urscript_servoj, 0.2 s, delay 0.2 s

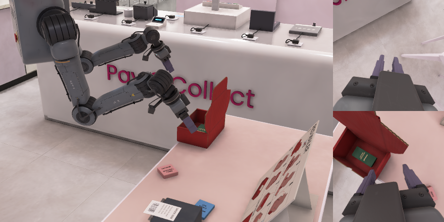R joints 8 -5 33 121 30 -96 -54, 444 -472 112, 52 -11 -85, -18 -98 2, 79. L joints 27 0 -25 92 16 -91 8, 625 104 121, 47 -1 -88, -1 -100 0, 26. Torso joints 463. Base. Camera -187 -1657 795, 37 82 -43, 91 -41 1
servoj([0.1407, -0.0959, 0.5777, 2.1092, 0.5243, -1.6737, -0.9411]) # right
rq_move(42) # right
servoj([0.4778, 0.0065, -0.4306, 1.6078, 0.2818, -1.5923, 0.1381]) # left
rq_move(184) # left
set_torso([0.463])
set_base([0.000, 0.000, 0.0000])

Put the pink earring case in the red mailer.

servoj([-0.0152, 0.0558, 0.4848, 2.1593, 0.6164, -1.6490, -0.5876]) # right
servoj([0.4784, 0.0066, -0.4319, 1.6072, 0.2822, -1.5917, 0.1390]) # left
set_base([0.000, 0.000, 0.0001])
